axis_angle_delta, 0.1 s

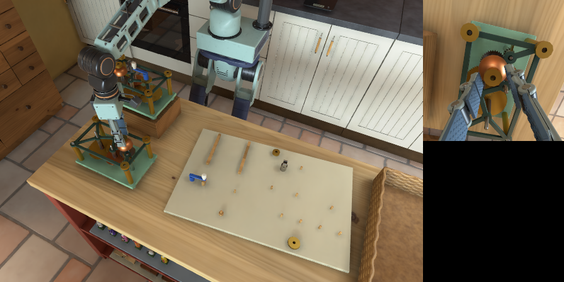R 693 -67 986, 1 0 -100, 89 46 0, 38. Base. Camera 1120 446 1703, -58 -26 -77, -43 90 1

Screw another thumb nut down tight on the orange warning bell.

rotation: -0.01 0.02 1.00 26.0
base: 0.0 0.0 0.0
